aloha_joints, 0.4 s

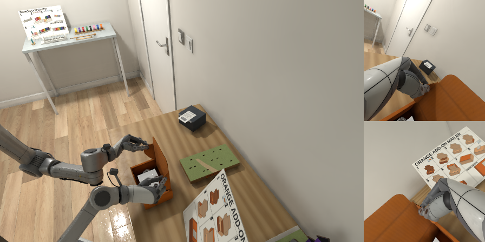R joints 3 2 -30 106 -46 -51 126, 628 -98 157, 78 50 -38, 54 -84 0, 0, tips 17 41 134, 18 56 136, 7 48 68, -11 47 60. L joints 9 8 -40 103 -53 -68 143, 624 98 157, 85 -36 -38, -39 -92 0, 0, tips 18 -46 133, 18 -60 135, 7 -49 68, -12 -47 60. Torso joints 850. Base. Camera 497 -608 908, 30 69 -66, 90 -43 -4
[0.151, 0.143, -0.706, 1.800, -0.919, -1.189, 2.494, 0.00, 0.018, -0.046, 0.133, 0.018, -0.060, 0.135, 0.007, -0.049, 0.068, -0.012, -0.047, 0.060, 0.045, 0.040, -0.524, 1.848, -0.811, -0.887, 2.201, 0.00, 0.017, 0.041, 0.134, 0.018, 0.056, 0.136, 0.007, 0.048, 0.068, -0.011, 0.047, 0.060, 0.850, 0.000, 0.000, 0.000]

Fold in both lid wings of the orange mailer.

[0.162, 0.064, -0.708, 1.738, -1.008, -1.273, 2.544, 0.00, 0.020, -0.061, 0.127, 0.021, -0.040, 0.126, 0.007, -0.049, 0.068, -0.011, -0.047, 0.060, 0.081, 0.175, -0.596, 1.885, -0.683, -0.876, 2.220, 0.00, 0.017, 0.059, 0.127, 0.022, 0.034, 0.126, 0.007, 0.048, 0.068, -0.011, 0.046, 0.060, 0.850, 0.000, 0.000, 0.000]
